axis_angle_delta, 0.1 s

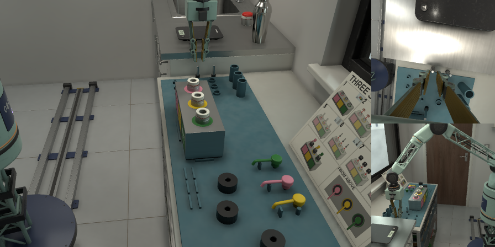R 896 184 111, -1 -1 -100, 98 -18 -1, 24. Base. Camera 413 -1088 716, 26 77 -58, 95 -31 0

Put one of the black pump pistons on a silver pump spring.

position: 0.1 0.0 -0.6; rotation: 0.64 -0.70 0.32 1.1
base: 0.0 0.0 0.0
